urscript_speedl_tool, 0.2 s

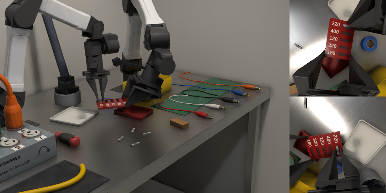R -162 463 1318, 8 98 -16, -97 4 -25, 14. L -74 469 1320, -42 90 -8, -20 -1 98, 73. Camera 529, -1 33 94, 100 2 0

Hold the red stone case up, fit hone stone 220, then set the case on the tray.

speedl(in_tool([-0.001, 0.001, -0.006, 0.00, 0.01, -0.01]), a=5) # right
rq_move(187) # right
speedl(in_tool([0.000, 0.000, 0.000, 0.00, 0.00, 0.00]), a=5) # left
rq_move(22) # left
